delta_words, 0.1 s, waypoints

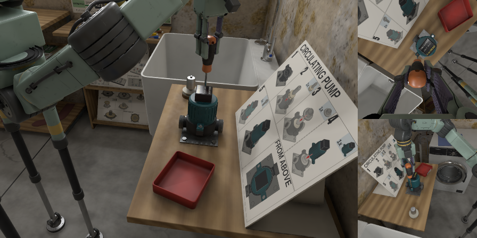R 88 268 684, 0 100 0, -86 0 -50, 31. Base. Camera 511, 1 60 80, 100 -2 0

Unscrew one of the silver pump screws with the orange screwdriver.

R right 1 cw 18 close 9 B500500500
